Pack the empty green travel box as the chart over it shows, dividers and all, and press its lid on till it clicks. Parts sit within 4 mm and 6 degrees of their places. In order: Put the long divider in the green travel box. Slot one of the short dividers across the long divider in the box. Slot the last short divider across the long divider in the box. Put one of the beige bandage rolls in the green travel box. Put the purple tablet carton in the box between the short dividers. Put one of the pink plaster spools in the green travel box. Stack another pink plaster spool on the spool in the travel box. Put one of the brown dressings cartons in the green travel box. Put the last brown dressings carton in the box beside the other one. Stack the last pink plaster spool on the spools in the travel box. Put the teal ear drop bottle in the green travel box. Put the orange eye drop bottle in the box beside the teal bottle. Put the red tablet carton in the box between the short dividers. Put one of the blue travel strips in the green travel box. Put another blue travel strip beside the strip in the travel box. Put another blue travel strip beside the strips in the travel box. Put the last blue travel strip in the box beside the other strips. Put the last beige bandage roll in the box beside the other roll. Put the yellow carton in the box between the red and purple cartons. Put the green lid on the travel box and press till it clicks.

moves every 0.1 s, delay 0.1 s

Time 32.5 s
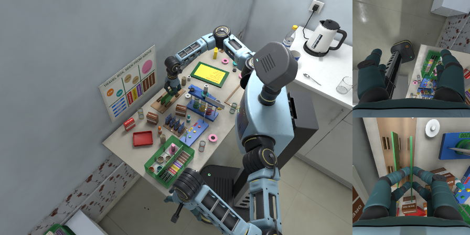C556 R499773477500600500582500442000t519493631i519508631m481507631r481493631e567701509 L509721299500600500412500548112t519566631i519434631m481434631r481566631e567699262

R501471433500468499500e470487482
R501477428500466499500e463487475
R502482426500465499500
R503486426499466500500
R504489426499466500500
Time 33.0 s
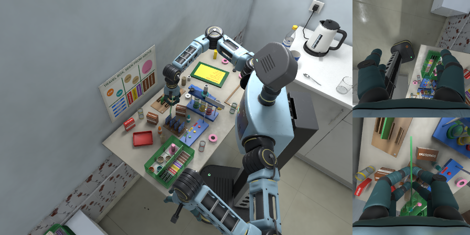C556 R499761447501600501599500488000t519493631i519507631m481507631r481493631e554695501 L509721299500600500412500548112t519566631i519434631m481434631r481566631e567700262

R505492426499467500500 L502499501
R505494425499467500500
R506496425499468500500e467498448
R506498425499468500500e470497442
R507500425499468500500e475500441
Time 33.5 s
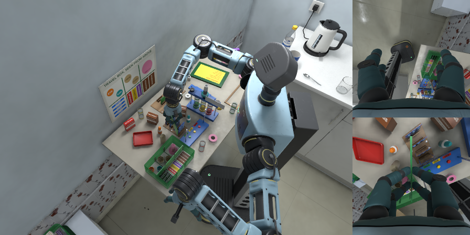C556 R499758413501600502593499538000t519493631i519507631m481507631r481493631e537694482 L509721299500600500412500548112t519566631i519434631m481434631r481566631e567700262

R507503426499469500500
R507506430499470500500
R506510443499476501500
R505514459498482501500
R503514478
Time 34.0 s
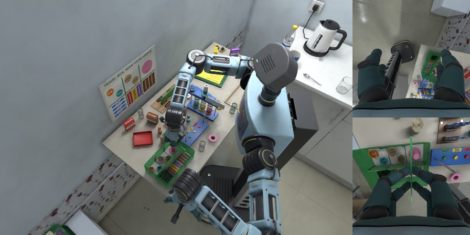C556 R501761383501600502567498574000t519493631i519507631m481507631r481493631e527695456 L509721298500600501412500548112t519566631i519434631m481434631r481566631e567699262

R501512492
R500508500499499500500
hold
hold
hold
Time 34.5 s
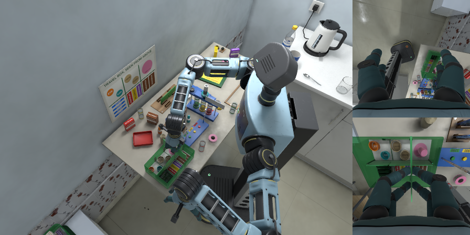C556 R501765379500600501563499578000t519493631i519507631m481507631r481493631e527698450 L509721299500600501412500548112t519566631i519434631m481434631r481566631e567699262

hold
hold
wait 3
R502500502
hold
hold
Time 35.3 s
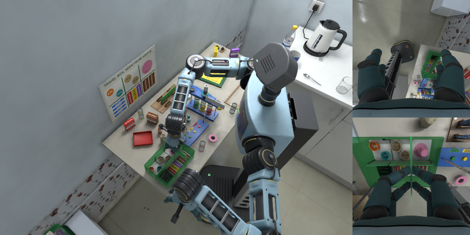C556 R501765379500600501563499578000t519493631i519507631m481507631r481493631e527698451 L509721299500600501412500548112t519566631i519434631m481434631r481566631e567699262

hold
R501500501500501499500
R501501501499501497500
R501503501
R501505501
R500504502
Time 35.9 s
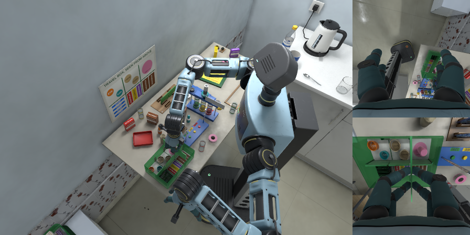C556 R501766380503600500564498577000t519493631i519507631m481507631r481493631e527699451 L509721299500600501412500548112t519566631i519434631m481434631r481566631e567699262

R500502503
R501504502501500502500
R503508500502500503500
R503513499502500503500
R502517500
